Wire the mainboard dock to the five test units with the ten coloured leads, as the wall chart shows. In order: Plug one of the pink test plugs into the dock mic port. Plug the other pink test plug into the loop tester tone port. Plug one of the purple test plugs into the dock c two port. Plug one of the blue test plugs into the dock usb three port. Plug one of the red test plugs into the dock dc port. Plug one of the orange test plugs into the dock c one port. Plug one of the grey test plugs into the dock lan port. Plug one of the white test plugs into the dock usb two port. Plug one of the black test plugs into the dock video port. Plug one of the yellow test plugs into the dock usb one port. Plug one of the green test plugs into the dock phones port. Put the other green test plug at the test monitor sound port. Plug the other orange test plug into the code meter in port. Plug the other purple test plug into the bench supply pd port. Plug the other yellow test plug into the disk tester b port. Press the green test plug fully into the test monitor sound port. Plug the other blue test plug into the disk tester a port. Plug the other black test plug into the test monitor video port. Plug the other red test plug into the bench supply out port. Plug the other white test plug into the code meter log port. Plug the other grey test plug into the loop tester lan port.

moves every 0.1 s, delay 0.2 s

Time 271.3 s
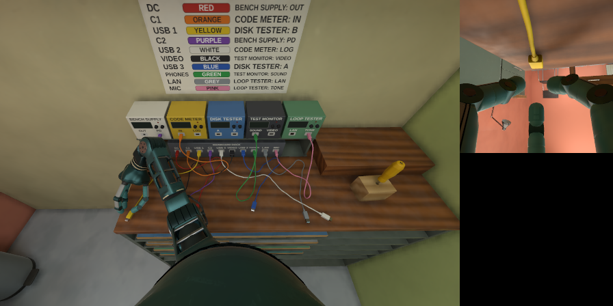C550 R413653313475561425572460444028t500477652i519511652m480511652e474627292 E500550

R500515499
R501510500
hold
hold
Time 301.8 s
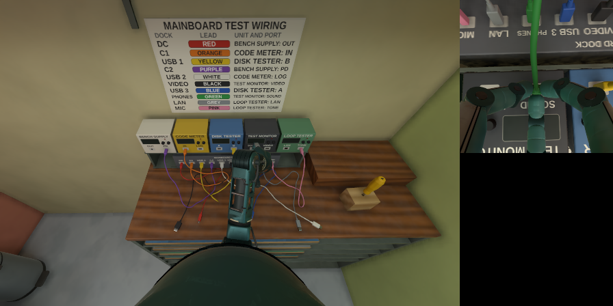C550 R528648374497558582414457528006t500487652i512507652m493504650e508643276 E500550

Ri491492494
Rt501511494i488490492m507495496
Rt501517491i481486487m514491491
R500501503t501519488i479485484m517490488
R500501504i479485484m517490488
R500501505i479485484
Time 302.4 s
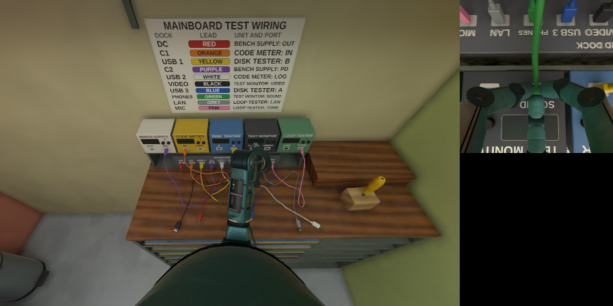C550 R528648374499558582413459528005t500488652i511506651m493504650e507643276 E500550

R500502507t501518489i479485484
R500502509i479485484m516490489
R500503511t501518490i479485485
R500503512i479485485m515491490
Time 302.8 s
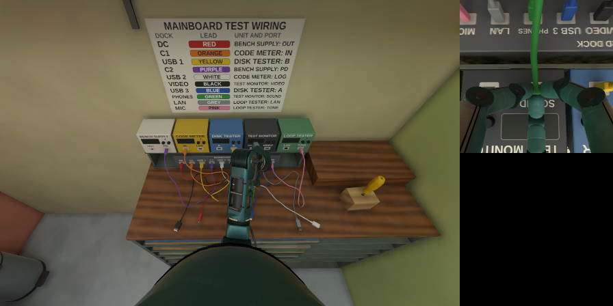C550 R528647375499558582413459528004t500488651i511506651m494503650e508643278 E500550

Ri479484485
Rt501519489i479484484m513492491
Rt501519489i479484484
Rt501519489i479484484
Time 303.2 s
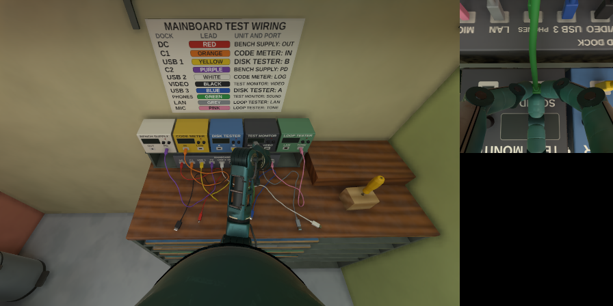C550 R528647376499558582413459528003t500488651i511506651m495503649e508642280 E500550

Rt501519489i480484484m512492492
R500504509t501519489i480484484m512492492
R500505509t501519489i480483484
Rt501519489i480483484
R499506509t501519489i480483484m512492493
Rt501519489i480483484m512493493
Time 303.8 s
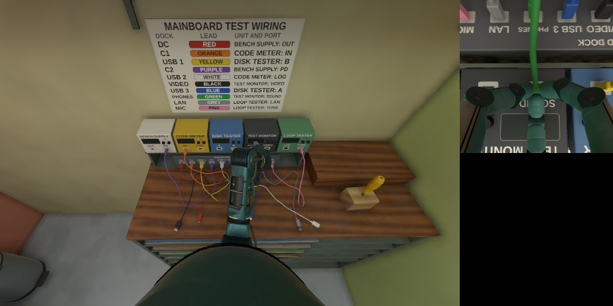C550 R528647376499558582413459528003t500488651i511506651m495503649e508642280 E500550

Rt501519489i480483484
Rt501519489i480483484
R500505506t501519489i480483484
Rt501519489i479483484m512493493
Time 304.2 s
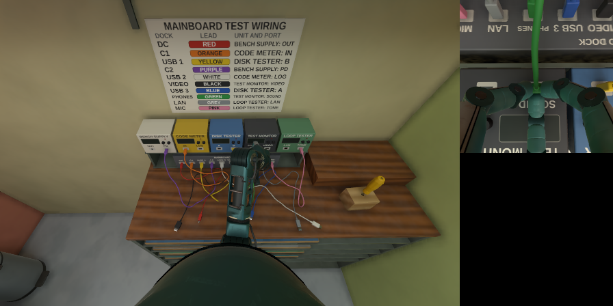C550 R528647377499557582413459527003t500488651i511506651m495503649e508642279 E500550

Rt501519489i479482484m511493493
R500505505t501518490i481483485m510493494
R500503501t501517491i483484487m508495496
R500501496t501516491i484484487m507495496
R500501496t501515492i485485488m506496497
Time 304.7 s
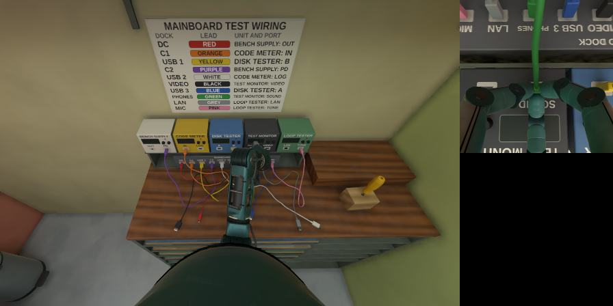C550 R528647377499557582413459527003t500488651i511506651m495503649e508642279 E500550

R500500496t501515492i485485488m505496497
Rt501514492i486485489m505497498
Rt501514492i486486489m504497497
Rt501514492i486486489m504497498
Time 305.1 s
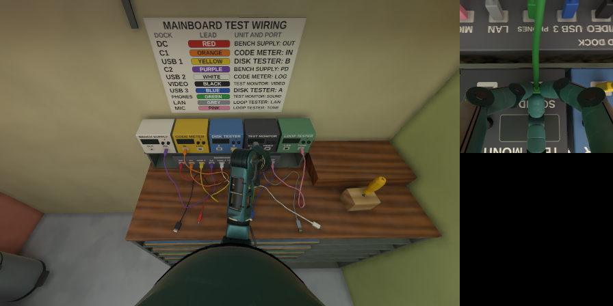C550 R528647375498557582413459527004t500488652i511506651m494503650e507642277 E500550

Rt501514492i486486489m504497498
Rt501511495i489490493m503498499
R500501499t500504499i496496498m501499500
R500501501t500499500i501500500m499500500
R500500500m499501500
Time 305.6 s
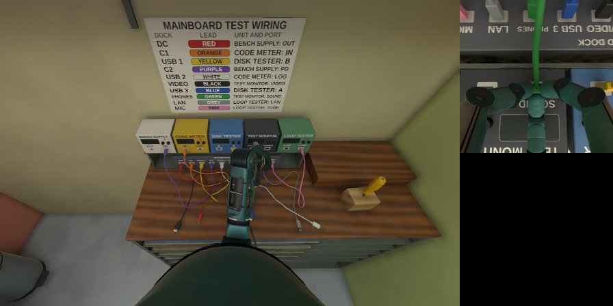C550 R528647375498557582413459527004t500487652i511507652m495503650e507642277 E500550

R500500499t500498499i501501499m498501500
R500500496t500498499i502501499m497502500
R500500494t500497499i502501499m497502500
R501500491i502501500
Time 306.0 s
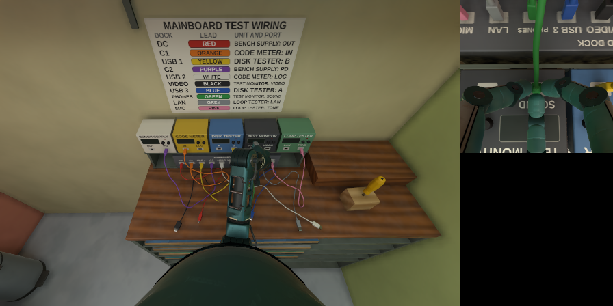C550 R528647375498558582413459528008t500485652i513508652m493504650e508642277 E500550

R501500490m495503501
R500500493t500499501i501500501m494503502
hold
Rm496502501
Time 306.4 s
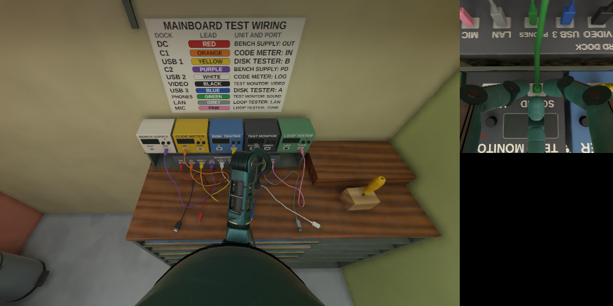C550 R528647372499558582413459528015t500482651i515509651m489506651e507643275 E500550

hold
R500499499i501500500
R500496493
R500492487
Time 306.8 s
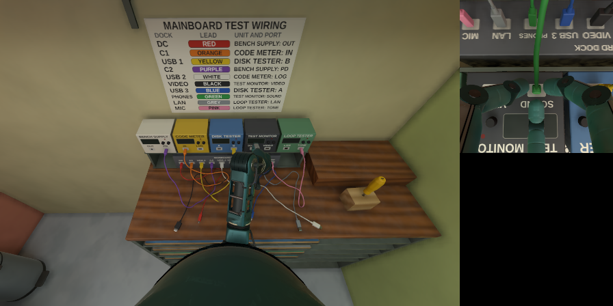C550 R528648371499558582413459528019t500482652i515509652m485509652e507644274 E500550

R500489482
R500488480
R500490480
R500491483
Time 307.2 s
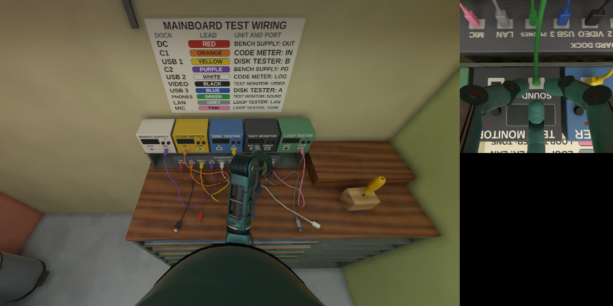C550 R528644366499558582413459528020t500482652i516509652m484509652e507644272 E500550

R500494490
hold
hold
hold
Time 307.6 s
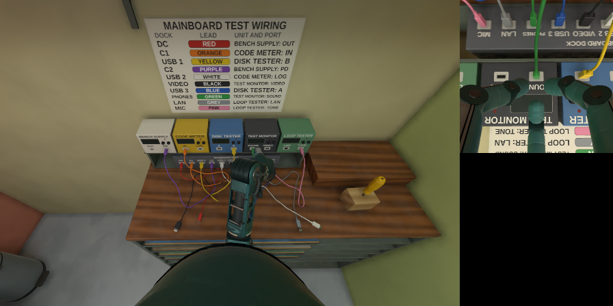C550 R528641360499558582413459528020t500482652i516509652m484509652e507645270 E500550

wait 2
R500495500e500495500
R500487500e500487500
R500479500e500480501
R500477500e500478501
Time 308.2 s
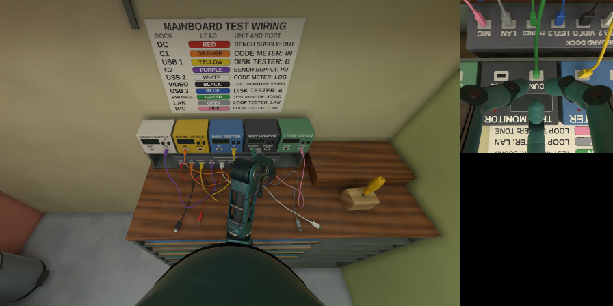C550 R528641360498558582413459528020t500482652i516509652m484509652e507646270 E500550

R500479500e500478500
R500485500e500484498
R500494500
hold
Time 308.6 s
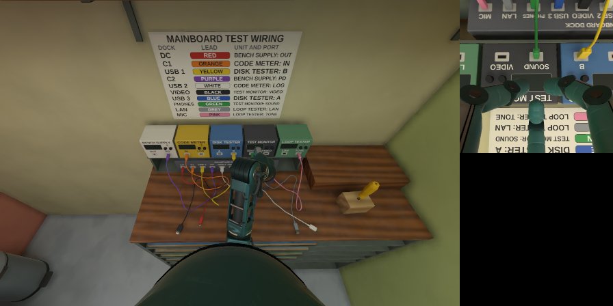C550 R528641360499558582413459528020t500482652i516509652m484509652e507646270 E500550

hold
hold
hold
R501500500502504504500t500496500i504502500m496502500
R501501500505510509500
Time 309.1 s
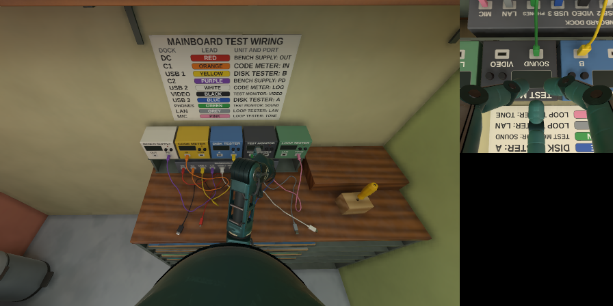C550 R528641360498558582413459528020t500482652i516509652m484509652e507645270 E500550

R503503500508515515500t500496500
R504504499509519519500
R506506497510523521500
R507507495510525522500
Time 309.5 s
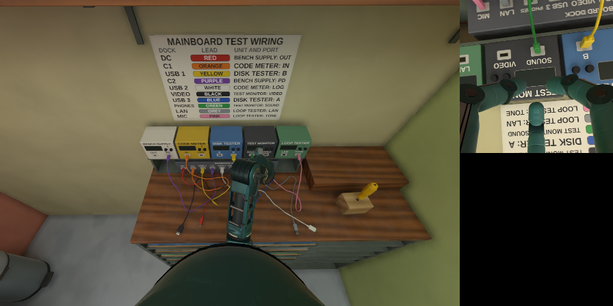C550 R528641360501554584420451533026t500478652i519511652m482511652e507646268 E500550

R507508493510525523500
R508508492510525523500
R508509492509526523500
R508510493509526523500
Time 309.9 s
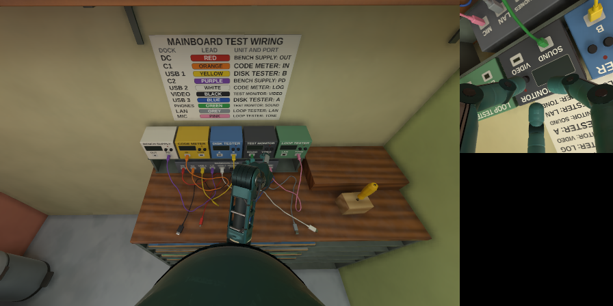C550 R532644358517543589457423546028t500477652i520511652m481511652e507647265 E500550

R508509494508526523500
R508510494508527523500
R507510494507527523500
R507510495506527523500
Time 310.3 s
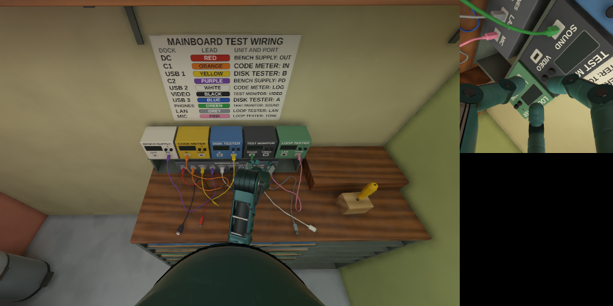C550 R535648355535541584501410543028t500477652i520511652m481511652e507647262 E500550

R506506496506527522500
R506503498507527522500
R506501497507527522500
R507500495506528522500
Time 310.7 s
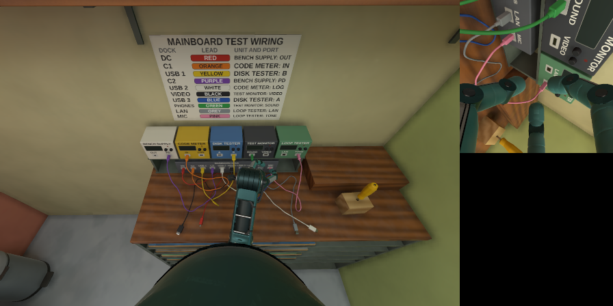C550 R539651353551548571544414526028t500477652i520511652m481511652e508647264 E500550

R507499494505528522500
R506500496504528523500
R504501501502527523500
R502503505500527524500
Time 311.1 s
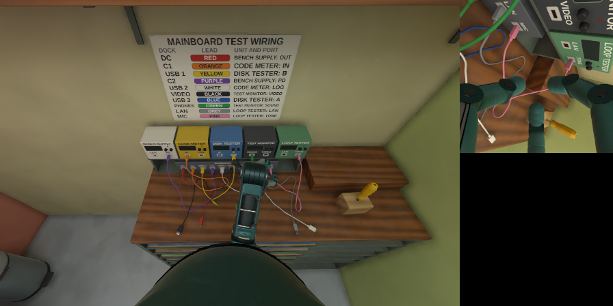C550 R541652351559560554573432496028t500477652i520511652m481511652e509646268 E500550

R501507505497526524500
R501511500494526524500
R506515489493526523500
R509518481492526523500
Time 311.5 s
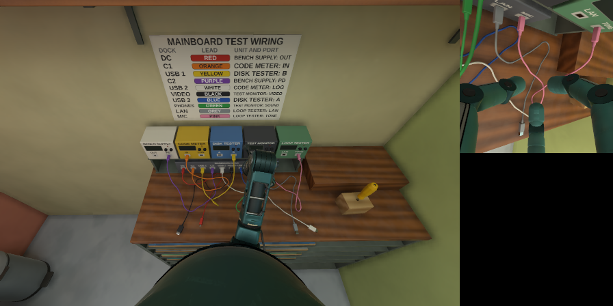C550 R542654351553579531584458465028t500477652i520512652m481511652e513642277 E500550

R509520480489524523500
R505520485486521523500
R496523495481516523500
R486526501475512522500
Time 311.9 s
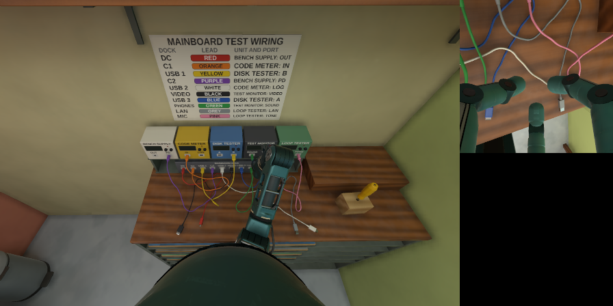C550 R544661345530595505577479439028t500477652i520512652m481511652e520639281 E500550

R478528497472509519500
R475530487471507517500
R475530475471506515500
R477527468472506513500
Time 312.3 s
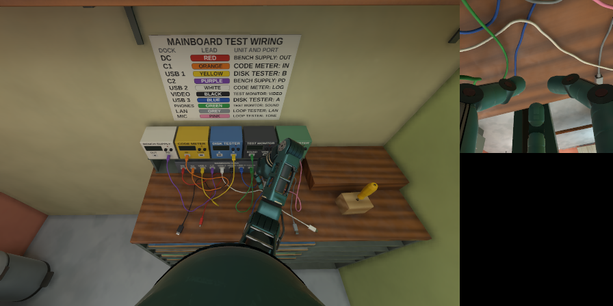C550 R539672342499595469570479432028t500477652i520512652m481511652e526632290 E500550

R482523469477504510500
R487517475484502507500
R493510486492500504500
hold
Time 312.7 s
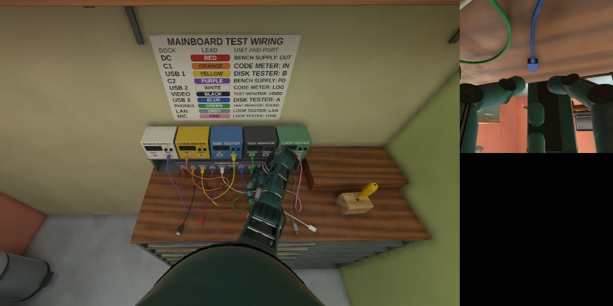C550 R529682330479574436570466437028t500477652i520512652m481511652e527628295 E500550

hold
R501499500500500500500
hold
R500500500
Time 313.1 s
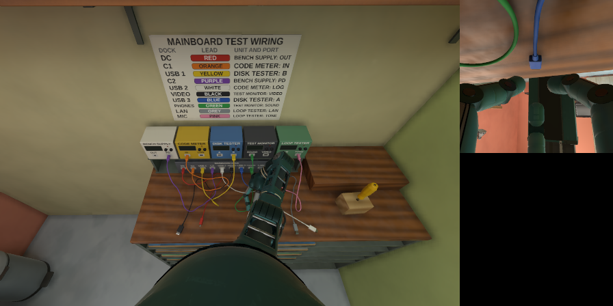C550 R528685326477569431571464440028t500477652i520512652m481511652e527627296 E500550

hold
R499501499
R498503495500499500500
R496507491500498500500
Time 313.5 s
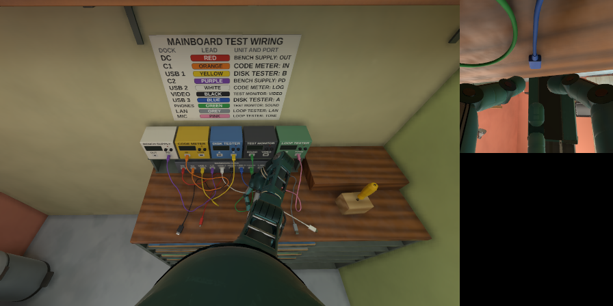C550 R528685326476568431571463440028t500477652i520512652m481511652e527627296 E500550

R496511492
R497514495
R498516498
R499516499
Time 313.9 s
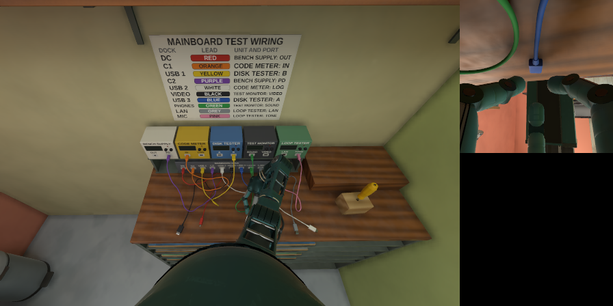C550 R527687323478568430572464441028t500477652i520512652m481511652e526629294 E500550

R500510500
hold
hold
R501505500t500501501i498499501m502499501
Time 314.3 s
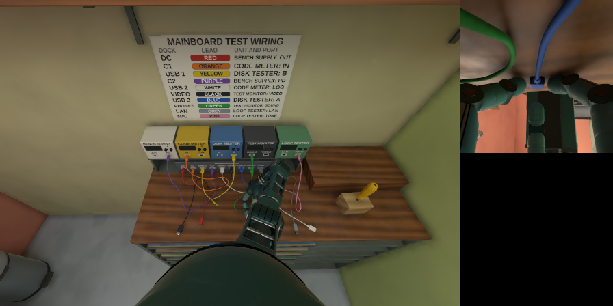C550 R526693323478568430572464441028t500479652i520512652m481511652e526629294 E500550

R501507500t500507501i493496501m506496501
R501507500500500499500t500500501i499500500m501499500
R500506499t500502499i496497498m506496497
hold
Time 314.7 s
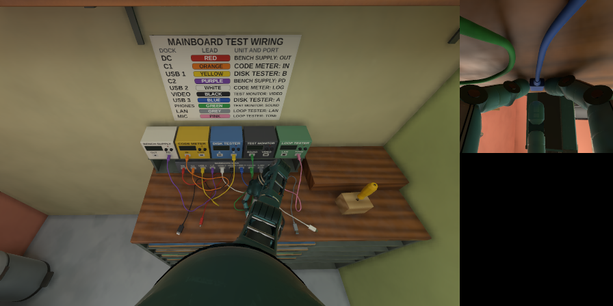C550 R526693323478568430572464441019t500484652i515509652m483510653e527628296 E500550

Rt500502500i495497499m505497498
R500505499
hold
hold
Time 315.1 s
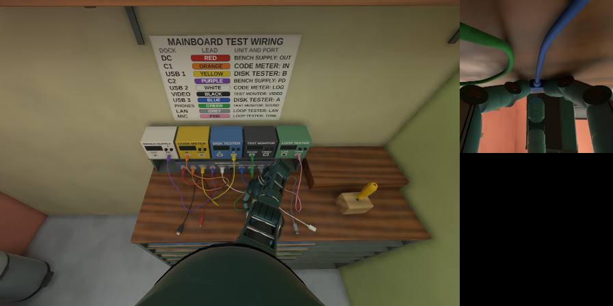C550 R526693323478568430572463441014t500484651i515509651m488507650e527628296 E500550

hold
R504502507505498496500t500505498i492496496m504498498
R509498516511496492500t500508497i488493494m508495496
R515488525516493486500i488493493m508495495
R518479527518490482500t500509496i487492493
R519472523519487478500t500508496i489494494m501499499
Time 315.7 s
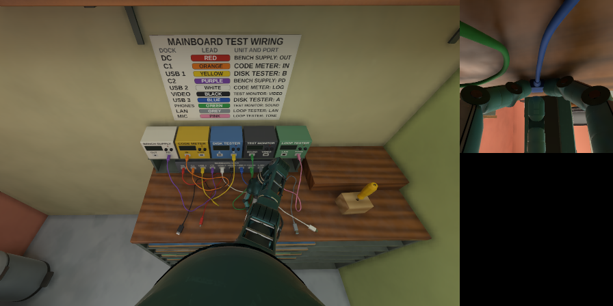C550 R528693326483574435572464440010t500485651i515509652m492505649e525629294 E500550

R519469515519486476500t500509496i488493494m501500500
R519467502519486474500
R518467488518487472500i487493493
R515469470516487471500
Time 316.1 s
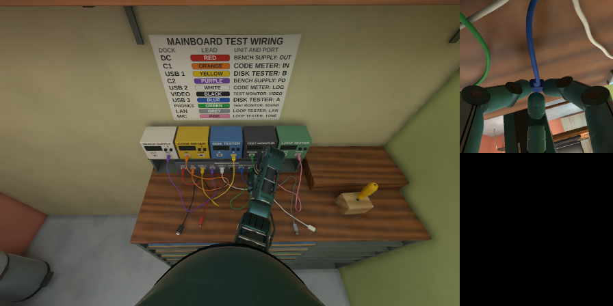C550 R537683336516589457570459442006t500485651i514508652m497502646e519635288 E500550

R511470460513485472500
R501471469509481474500
R492473487505477475500
R485475501502473477500
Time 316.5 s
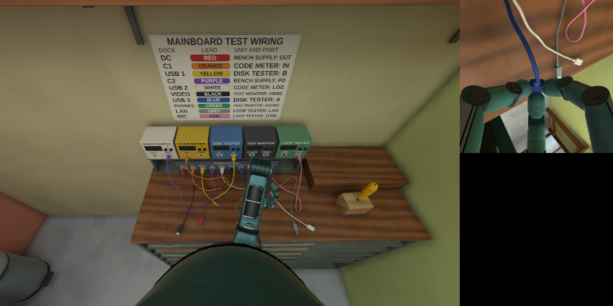C550 R543672329551584482564449443006t500485651i514508652m498501646e510645269 E500550

R482477505500471479500
R482479500497471481500t500508497i489494495m499501502
R483482493495471481500t500504498i493496497m495503503
R483488489493471482500t500503499i495497498m494504504
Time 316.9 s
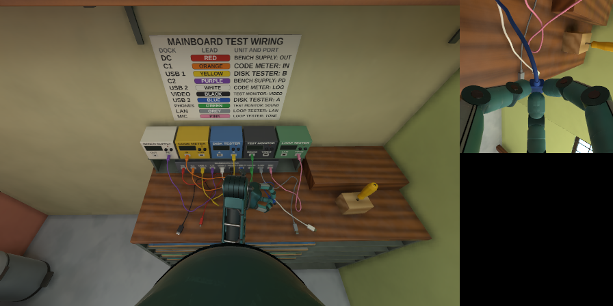C550 R540659326578560516561430463006t500485652i514508652m498501646e504649256 E500550

R482493491491471483500
R479497499489471484500t500504498
R476499508489470485500
R472500518489470485500t500505498i494496497m500500499
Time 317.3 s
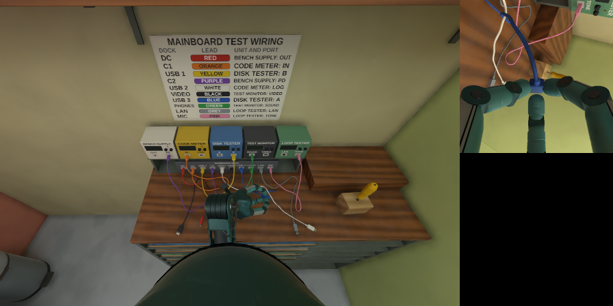C550 R533653324579543544550414494011t500484652i515508652m492504649e504650243 E500550

R470500523490471484500t500506497i492495496m502499498
R470500528489471484500t500507497i491495495m503498498
R473500530489471483500t500508496i489494494m504498498
R476500533488472483500t500509496i488493494m504497498
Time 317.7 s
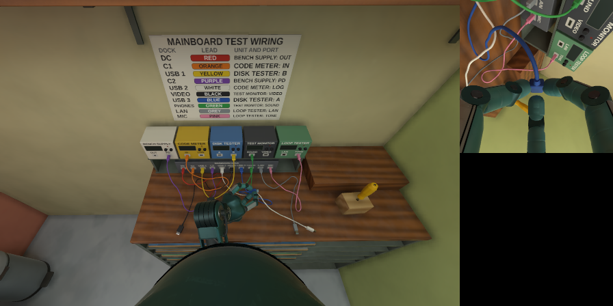C550 R521652330564535569526406524011t500484652i515508652m492505649e504650240 E500550

R478500535487472483500t500508497i490494495m502499499
R479501536486472483500t500509496i489493494m502499499
R479504535485473483500i487492493m502499499
R478506535485473483500
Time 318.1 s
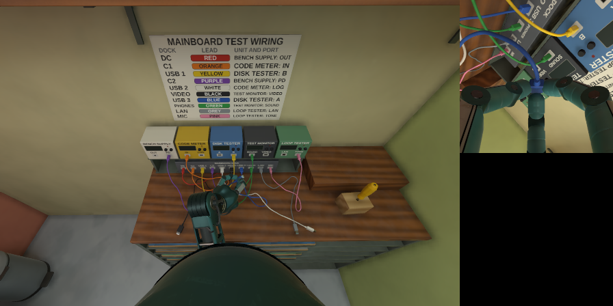C550 R510652343541535584489410543007t500485652i514508652m496502647e502650249 E500550

R477506534484474483500
R478505534484474482500
R480503533484474482500
R484502526485475483500
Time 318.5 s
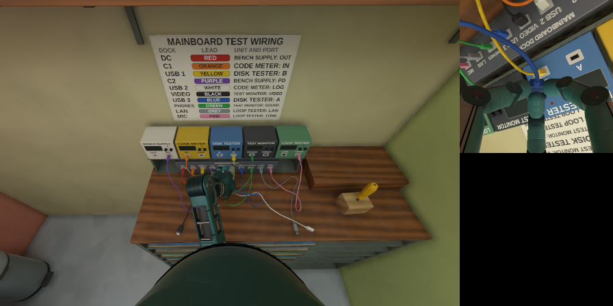C550 R500654358518546587451428549006t500485652i514508652m497501646e498647262 E500550

R487501518486477484500
R491502511489482487500t500506497i491495496m497502502
R495502508491487491500t500505498i493496497m495503503
R498502504495493495500t500503499i495497498m494504504
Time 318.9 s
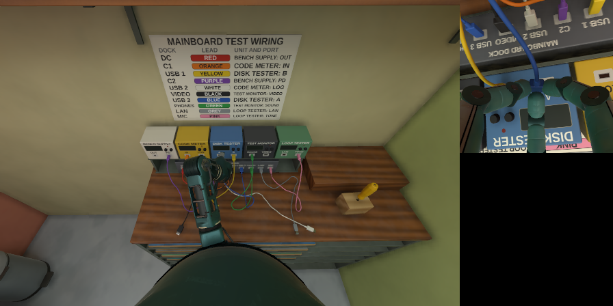C550 R493656368502562578421453539006t500485652i514508652m498501646e494643274 E500550

hold
Rt500504498m498501501
R500500500500500500500
hold
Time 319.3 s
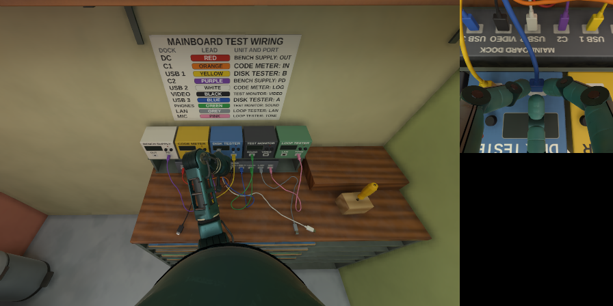C550 R491657370499568573413464532011t500484652i515508652m492505650e493641278 E500550

hold
R499499503497500500500
R498499507495500500500
R499499507496501500500
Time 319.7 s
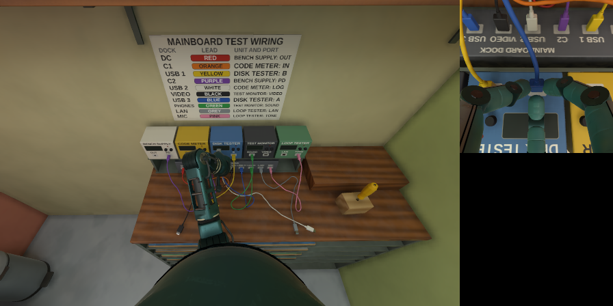C550 R491657371499568573413464532011t500484652i515509652m492505650e493641278 E500550

R500500505
R500499503
R500499503
R500500503
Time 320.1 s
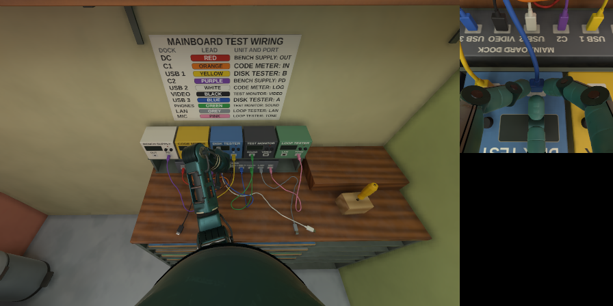C550 R491657373499572570413465535011t500484652i515509652m492505650e492639282 E500550

R500500503
hold
R500500502i493496496
Rt500505498i492495496m502499499
